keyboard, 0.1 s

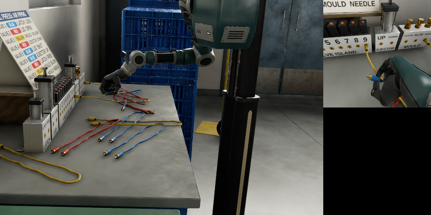R -225 439 1649, -14 84 -53, -91 11 41, 2, tips 17 34 106, 18 56 108, 7 45 63, -10 43 56, -22 41 51. Base. Camera 492, 1 28 96, 100 -5 0

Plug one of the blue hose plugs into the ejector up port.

> a13 r2 s1 e8 x2 thumb 0 3 -2 index 0 -2 -2 middle 0 0 -1
